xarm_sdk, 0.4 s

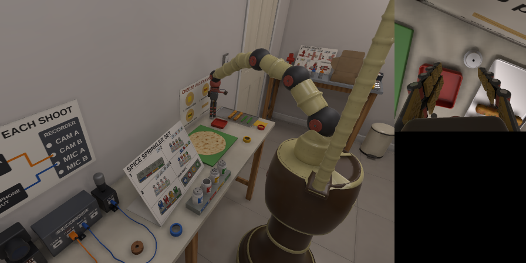R 741 -313 931, 0 1 -100, 40 -91 -1, 66. Base. Camera 51 953 1695, 46 -70 -55, -83 -56 1
arm.set_servo_cartesian([740.9, -312.7, 930.5, -179.6, 0.0, 23.9])
arm.set_gripper_position(428)
base.move(0.0, 0.0, 0.0)

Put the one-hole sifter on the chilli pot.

arm.set_servo_cartesian([757.9, -340.5, 918.0, -180.1, -0.2, 24.3])
base.move(0.0, -0.1, 0.0)
